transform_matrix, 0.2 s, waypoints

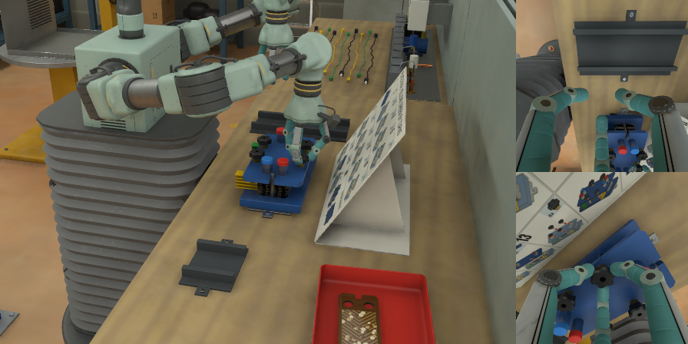R 506 -177 104, -3 -4 -100, -93 -36 4, 27, tips 0 -20 145, 19 10 146, -19 13 146. L 370 164 175, 0 -1 -100, 86 51 0, 43, tips 0 29 147, 26 -15 146, -25 -15 146. Base. Camera 688 -1395 692, -20 87 -46, 97 23 1
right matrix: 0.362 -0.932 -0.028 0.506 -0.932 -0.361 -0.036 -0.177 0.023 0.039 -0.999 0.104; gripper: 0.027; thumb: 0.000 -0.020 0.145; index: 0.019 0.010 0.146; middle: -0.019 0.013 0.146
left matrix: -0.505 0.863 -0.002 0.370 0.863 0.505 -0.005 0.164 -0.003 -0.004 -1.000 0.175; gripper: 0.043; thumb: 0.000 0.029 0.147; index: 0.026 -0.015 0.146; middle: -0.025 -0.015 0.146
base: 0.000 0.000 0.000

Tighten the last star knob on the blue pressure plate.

right matrix: -0.640 -0.768 -0.026 0.505 -0.767 0.641 -0.041 -0.175 0.048 -0.006 -0.999 0.105; gripper: 0.013; thumb: 0.000 0.010 0.127; index: -0.018 -0.009 0.116; middle: 0.016 -0.012 0.117
left matrix: -0.513 0.858 -0.001 0.369 0.858 0.513 -0.006 0.164 -0.005 -0.004 -1.000 0.175; gripper: 0.044; thumb: 0.000 0.030 0.147; middle: -0.026 -0.015 0.146
